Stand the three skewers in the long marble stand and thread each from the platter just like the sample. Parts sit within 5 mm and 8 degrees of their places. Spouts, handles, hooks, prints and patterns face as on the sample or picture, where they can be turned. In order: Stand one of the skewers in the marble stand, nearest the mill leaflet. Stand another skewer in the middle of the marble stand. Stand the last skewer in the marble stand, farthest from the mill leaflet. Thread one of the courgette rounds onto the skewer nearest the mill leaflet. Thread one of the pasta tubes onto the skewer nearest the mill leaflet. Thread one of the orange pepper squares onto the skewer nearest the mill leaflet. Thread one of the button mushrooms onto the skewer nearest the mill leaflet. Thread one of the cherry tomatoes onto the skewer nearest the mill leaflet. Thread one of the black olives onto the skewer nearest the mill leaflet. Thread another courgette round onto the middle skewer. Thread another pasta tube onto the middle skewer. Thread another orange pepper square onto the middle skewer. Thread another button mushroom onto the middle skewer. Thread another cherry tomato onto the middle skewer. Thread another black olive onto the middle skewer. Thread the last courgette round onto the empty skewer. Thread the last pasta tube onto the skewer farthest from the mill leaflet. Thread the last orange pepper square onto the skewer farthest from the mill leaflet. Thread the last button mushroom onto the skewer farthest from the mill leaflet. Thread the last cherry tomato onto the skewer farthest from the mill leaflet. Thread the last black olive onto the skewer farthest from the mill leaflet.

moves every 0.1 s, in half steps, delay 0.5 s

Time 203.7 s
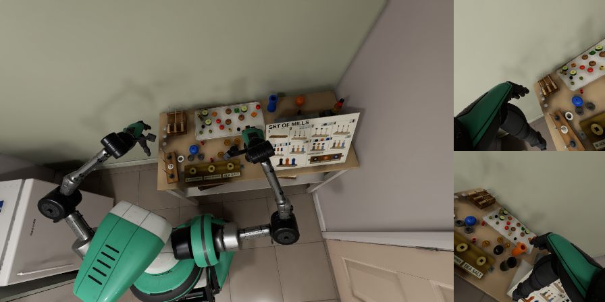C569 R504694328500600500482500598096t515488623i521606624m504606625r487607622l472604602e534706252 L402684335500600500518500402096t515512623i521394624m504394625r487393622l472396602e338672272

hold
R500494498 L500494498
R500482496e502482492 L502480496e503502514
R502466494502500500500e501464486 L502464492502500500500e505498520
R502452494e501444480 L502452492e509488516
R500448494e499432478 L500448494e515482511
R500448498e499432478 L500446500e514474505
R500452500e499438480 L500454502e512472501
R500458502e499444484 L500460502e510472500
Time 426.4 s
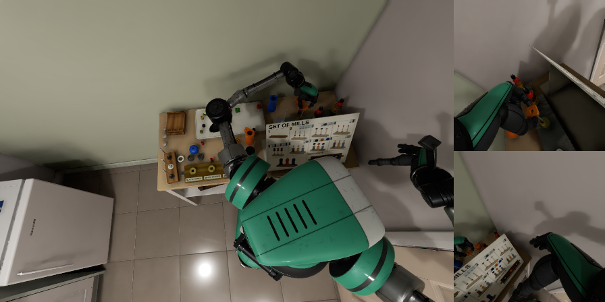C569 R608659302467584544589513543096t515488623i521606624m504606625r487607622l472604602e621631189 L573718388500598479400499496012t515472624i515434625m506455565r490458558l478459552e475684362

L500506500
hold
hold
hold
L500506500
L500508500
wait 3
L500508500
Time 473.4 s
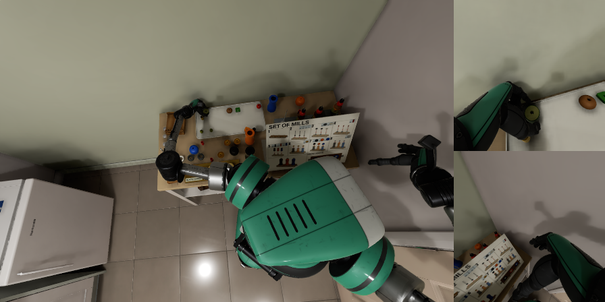C569 R608659302467584544589513543096t515488623i521606624m504606625r487607622l472604602e621631189 L442762415544589508518500402027t515483625i515424626m506456574r490460566l479461559e427690308

L500500500t500497501i500503501
L500500500500502498500
Lt500495500i500505500
L500500500500500500500t500497499i500503499
Lt500495499i500505499m500500498r500500498l501499498
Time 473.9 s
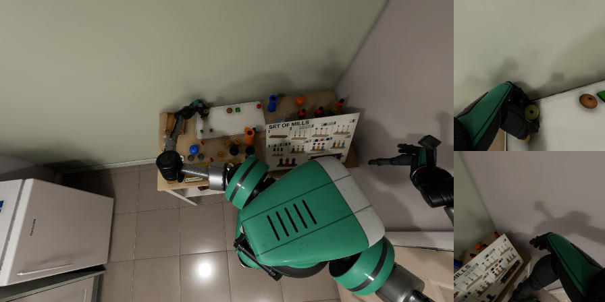C569 R608659302467584544589513543096t515488623i521606624m504606625r487607622l472604602e621631189 L442762415544590508518500402023t515480624i515428625m506457574r490460565l478461559e427690308

L500498500m500500497r500500497
L500484500t500494499i501506499m500500497l501500497
L502468500m500500497r500500497l500500498
L520448495500506498500m500500497l500500498
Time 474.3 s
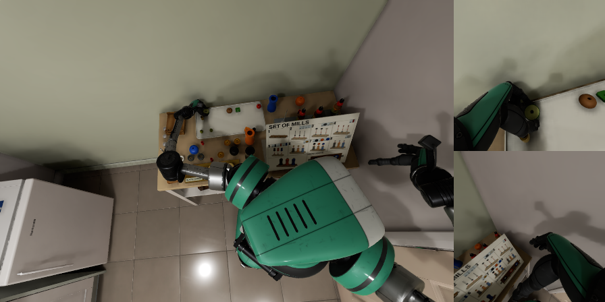C569 R608659302467584544589513543096t515488623i521606624m504606625r487607622l472604602e621631189 L442762415545589507517500401019t516478625i515430626m506457574r490460566l478461560e427691309

L542434488500514496500
L567434481502522496500i500505499m500500498r500499498l500499498
L585442478502528496500
L595448476502530496500
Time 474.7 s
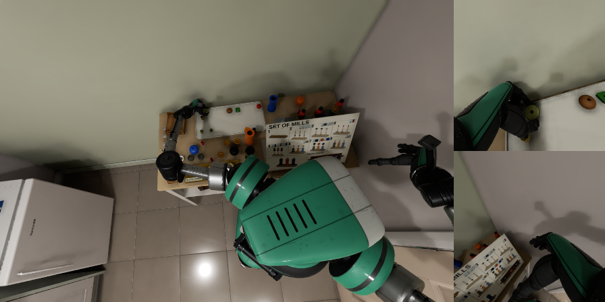C569 R608659302467584544589513543096t515488623i521606624m504606625r487607622l472604602e621631189 L442760415544589508518500402018t515477624i515431626m506456571r490460563l479461557e427690308

L597450476504532496500
L595450476504532498500
L597450476504532500500
L599452475504530502500e503502516
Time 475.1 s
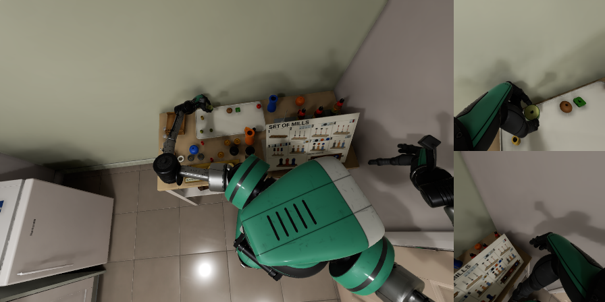C569 R608659302467584544589513543096t515488623i521606624m504606625r487607622l472604602e621631189 L453747412547588503506500400018t515477624i515431626m506456568r490459561l478460555e426687305

L601452475506530502500
L601454477506532502500
L601458477504532504500
L603460477502532504500
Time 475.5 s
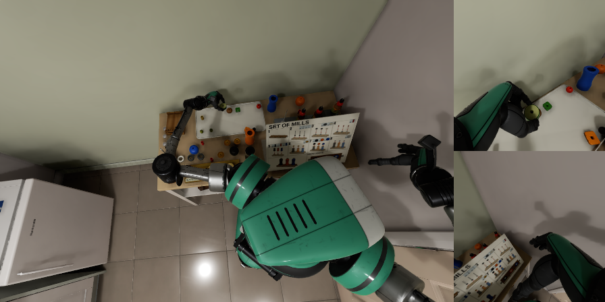C569 R608659302467584544589513543096t515488623i521606624m504606625r487607622l472604602e621631189 L476735406547588493480503402018t515477624i515431626m506456567r490459560l478459554e426686305

L603462479502530504500
L603464479500530504500
L605466479500530504500
L607470481498530504500
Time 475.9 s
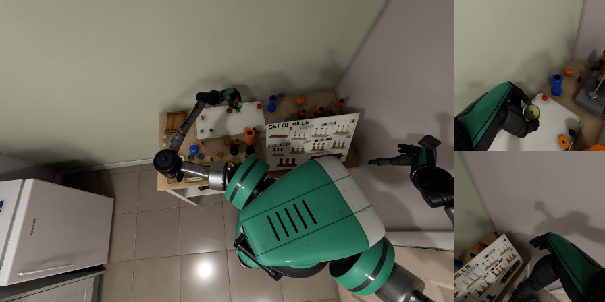C569 R608659302467584544589513543096t515488623i521606624m504606625r487607622l472604602e621631189 L495727402544589487461506408018t515477624i515431626m506456567r490459560l478459554e427686309

L607472483494530502500
L603476485492528500500
L595480486492526500500
L572486489494520498500
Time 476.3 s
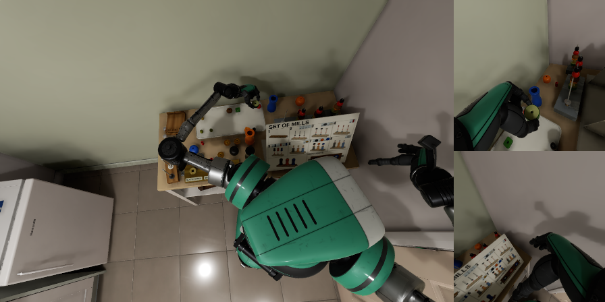C569 R608659302467584544590513543096t515488623i521606624m504606625r487607622l472604602e621631189 L517719397537591479441505419018t515477624i515431626m506456567r490459560l478459554e431684321

L546492494496512498500
L520496497
hold
hold
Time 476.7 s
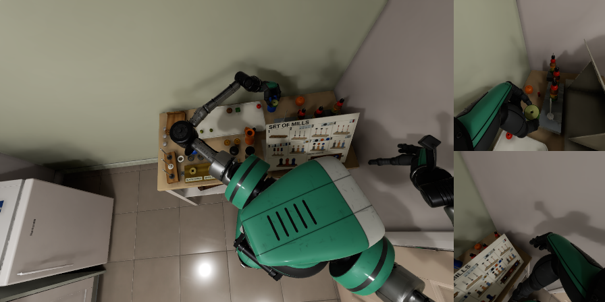C569 R608659302467584544590513543096t515488623i521606624m504606625r487607622l472604602e621631188 L539714393529590468425501434018t515477624i515431626m506456567r490459560l478459554e441683338

hold
L500500500
hold
hold
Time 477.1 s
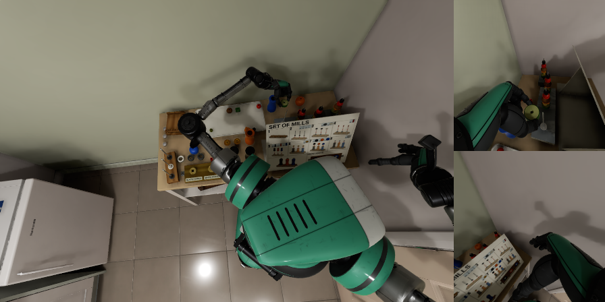C569 R608659302467584544589513543096t515488623i521606624m504606625r487607622l472604602e621631189 L547712392527589464420499440018t515477624i515431626m506456567r490459560l478459554e448682346

hold
L510502490t500491498i501509498m500500499r500499499
L517504479m500499498r500499498l500500498
L523506473500502500500i501510498m500500497r500499497l500499498
L521506475m500500497l500499498
L513510483m500499498r499499498l500499498
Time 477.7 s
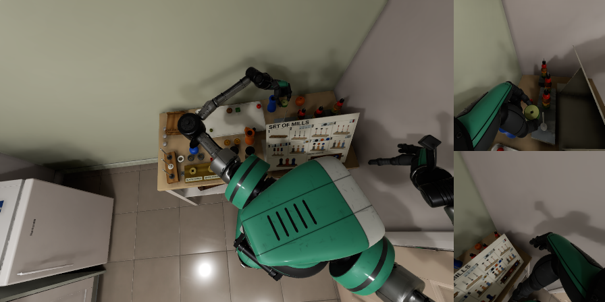C569 R608659302467584544589513543096t515488623i521606624m504606625r487607622l472604602e621631189 L547712392527589464420500440018t515477624i515431626m506456567r490459560l478459554e448682346

L504512494t501491498m500499498
L500510500
L498510502
L500510500
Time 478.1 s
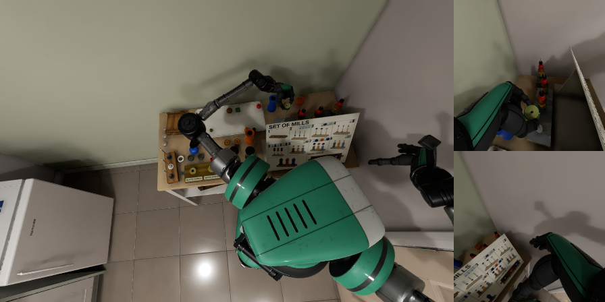C569 R608659302467584544589513543096t515488623i521606624m504606625r487607622l472604602e621631189 L552714387527589464420500440018t515477624i515431625m507456565r490458557l478459552e448683346

L500510500
L500510500
L500510500
L500508500
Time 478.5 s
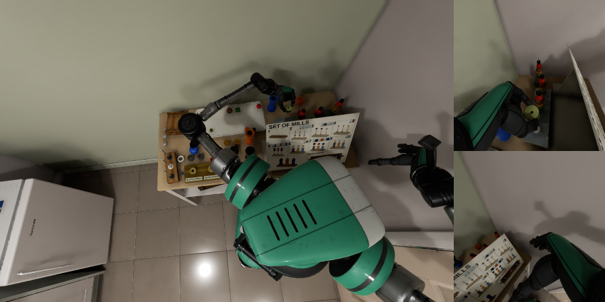C569 R608659302467584544589513543096t515488623i521606624m504606625r487607622l472604602e621631189 L552716386527589464420500440018t515477624i515431625m507455563r489457556l478458551e448683346

hold
hold
hold
L500506500
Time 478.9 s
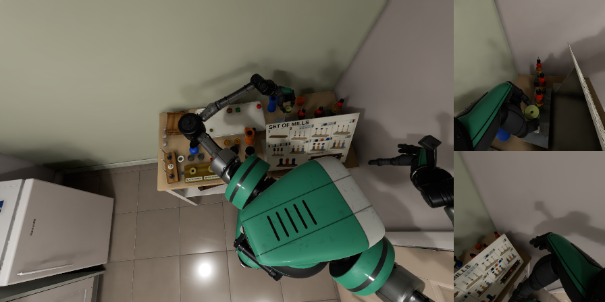C569 R608659302467584544589513543096t515488623i521606624m504606625r487607622l472604602e621631189 L552717386527589464420500440018t516476624i515431625m507455563r489457556l478458551e448683346

L500510500
L498514500
L498518500
L500522500
L500526500
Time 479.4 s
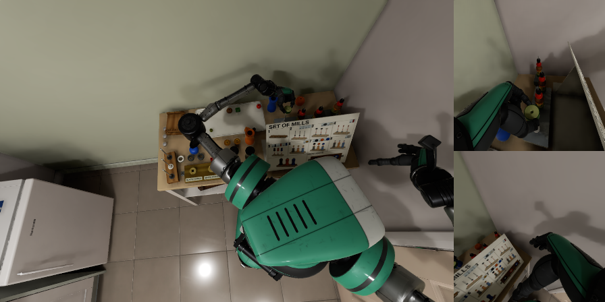C569 R608659302467584544589513543096t515488623i521606624m504606625r487607622l472604602e621631189 L552718386527589464420500440018t516476624i515431625m507455563r489457556l478458551e448683346

L500528500
L500528500t499491499
L500528500
L500528500
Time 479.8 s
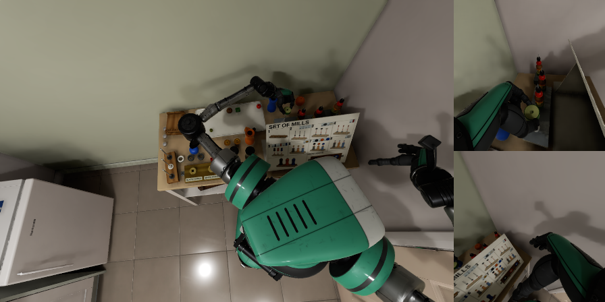C569 R608659302467584544589513543096t515488623i521606624m504606625r487607622l472604602e621631189 L552721386527589464420500440018t516476624i515431625m507455563r489457556l478458551e448683346

L500528500
L500528500
L500528500
L500528500
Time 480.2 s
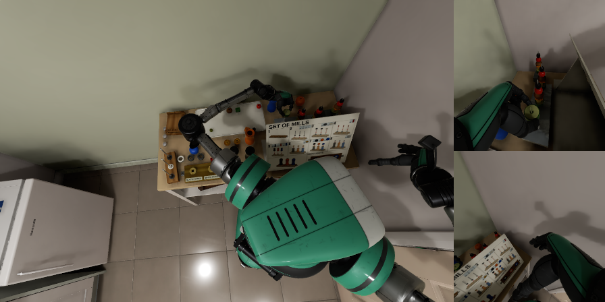C569 R608659302467584544589513543096t515488623i521606624m504606625r487607622l472604602e621631189 L552726386527589464420500440018t516477624i515432625m507455563r489457556l478458551e448684346

L500528500
L500530500
L500528500
L500528498
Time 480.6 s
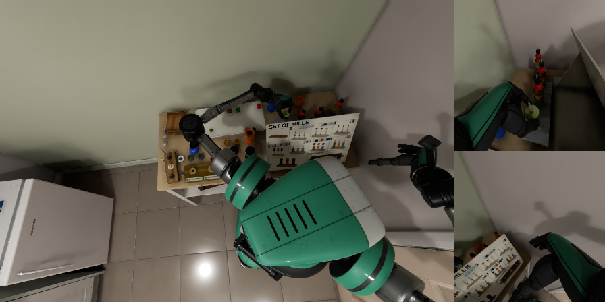C569 R608659302467584544589513543096t515488623i521606624m504606625r487607622l472604602e621631189 L552731386527589464420500440018t515477625i515432625m507455563r489457556l478458551e448685346

L500528498
L500528500
L500528500
L500528500
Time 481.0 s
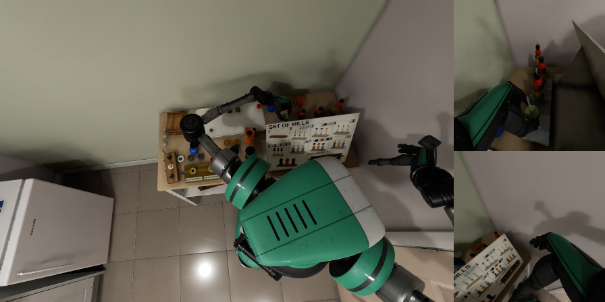C569 R608659302467584544589513543096t515488623i521606624m504606625r487607622l472604602e621631189 L552737387527589464420500440018t515477625i515432625m507455563r489457556l478458551e448685346

L500528498
L500528498
L500528500
L500526500
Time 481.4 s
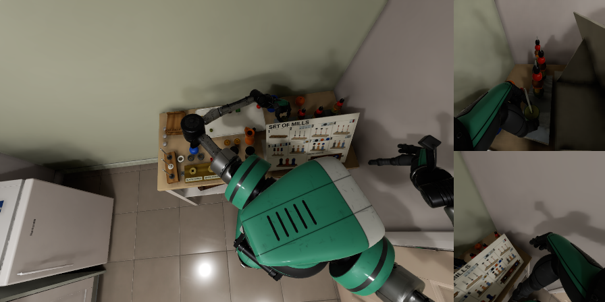C569 R608659302467584544589513543096t515488623i521606624m504606625r487607622l472604602e621631189 L552743386527589464420500440018t515477625i515432625m507455563r489457556l478458551e449686347

L500518500
hold
hold
hold
